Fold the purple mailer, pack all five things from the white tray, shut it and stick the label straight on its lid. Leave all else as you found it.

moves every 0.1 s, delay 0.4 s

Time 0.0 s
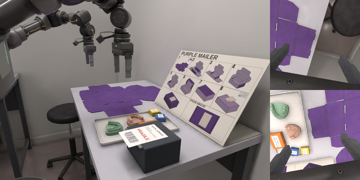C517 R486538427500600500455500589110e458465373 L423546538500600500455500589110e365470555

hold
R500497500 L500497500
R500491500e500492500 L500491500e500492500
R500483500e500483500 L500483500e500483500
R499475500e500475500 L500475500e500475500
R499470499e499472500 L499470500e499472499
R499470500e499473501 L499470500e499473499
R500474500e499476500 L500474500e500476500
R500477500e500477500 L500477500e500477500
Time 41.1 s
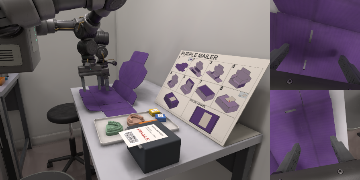C517 R442568465504600502408505460066e476461432 L453577504507600502540500408109e426483552

L500508499
hold
hold
hold
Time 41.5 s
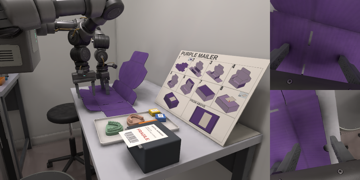C517 R436577464506600502409506460066e473469439 L453581504506600505541502409109e428484549

R501501500
L500507500
hold
hold
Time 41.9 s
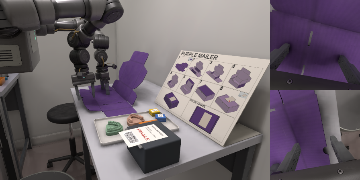C517 R435578464507600502409507460066e473471439 L453582504508600504541501409109e427485550

R502501500
hold
hold
R501500500
hold
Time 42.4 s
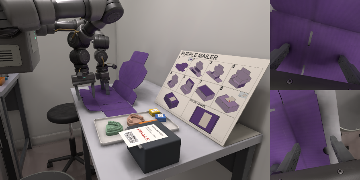C517 R435578464507600503409507460066e473472439 L453582504507600504541500409109e427485550

hold
L500495500
L499482502502500501460
L495469511501501501460
L489463523499501501460
L484463534498500501465
R502498501500500500530 L482466540497500501500
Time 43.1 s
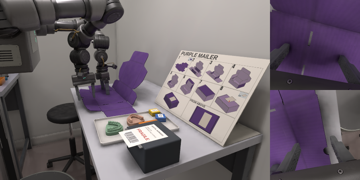C517 R436579464507600502409507460066e473472439 L453581504507600504541501409109e427485550

R515490498500500501500 L481472544497500501500
R531481496500500502500 L481480545496500501500e455486537
R543480500499500503500 L481494544497500502500
R549486507499500503500 L482508542497500502500
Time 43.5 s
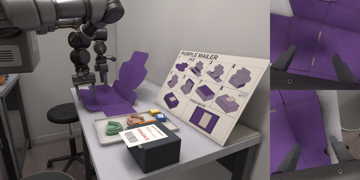C517 R436578464507600503409507460066e473472439 L450569511506600503540501408072e421475558

R549496514499500503500 L486525533497500501500
R545505517499500502500 L491536522497500501500
R535518514499500502500e504514498 L496540511497500501500
R524526509499500502500 L499536504497500501500
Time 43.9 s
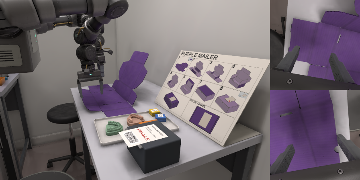C517 R445573463505600502408505460096e479467430 L443561528505600499540497409066e404470572

R512523504 L500523500
R504514502
R500508501
R499507499
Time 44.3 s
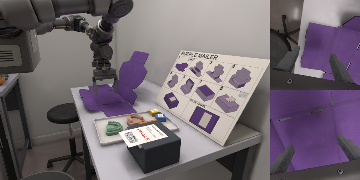C517 R462574469501600501408501460096e483468424 L439572538503600495540494409066e397479579

R499507499
R500507500 L500500500
R500509500
R500511500
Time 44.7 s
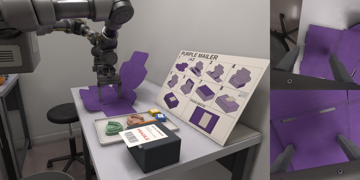C517 R465581470500600500408500460096e483473425 L439578538503600493540492409066e397483579

R500512500
hold
hold
L502505499
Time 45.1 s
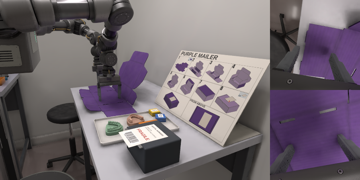C517 R465582470500600500408500460096e483474425 L439578537503600493540492409066e396483579

L502510498
L502511498
L502508498
L503505498
L504504496
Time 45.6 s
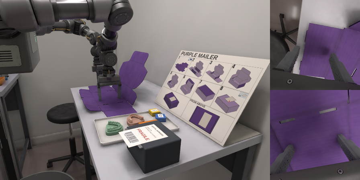C517 R465582470500600500408500460096e483475425 L439579537503600493540492409066e397483579

L505503494
L506502491e510498495
L505504493
L505505493
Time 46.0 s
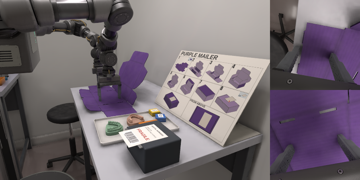C517 R465582470500600500408500460096e483475425 L439582536503600493540492409066e398486578

L504503493
L504501493
R500512500 L505499493
L505497493496500499500
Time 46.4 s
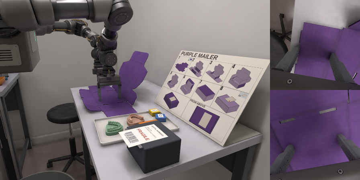C517 R465582470500600500408500460096e483475425 L440582535502600495541494409068e401485577

L505496493
L505495493496500498500
L505494493495500498500
L505492492494500498500
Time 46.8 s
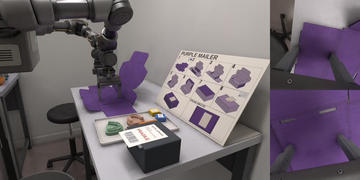C517 R465582470500600500408500460096e483475425 L440582535502600496541495409068e401485576

L505489492494500498500
L505488492494501497500
L506487491493501497500
L506487491492500497500
